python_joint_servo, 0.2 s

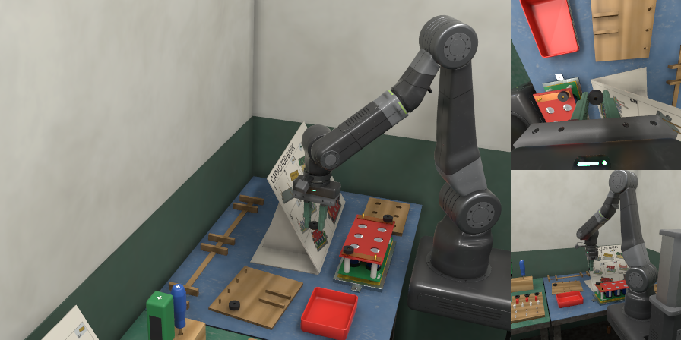R joints -29 23 104 0 53 -56, 424 128 939, 0 0 -100, 100 -10 0, 26. Torso joints 424. Base. Camera 108 1512 1766, 29 -85 -43, -94 -33 2
arm.servo_j([-0.504, 0.401, 1.814, 0.007, 0.925, -0.974])
arm.gripper.move(0.026)
torso.move(0.424)
base.move(0.000, 0.000, 0.000)

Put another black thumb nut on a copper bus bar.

arm.servo_j([-0.411, 0.306, 1.896, 0.001, 0.941, -1.465])
arm.gripper.move(0.000)
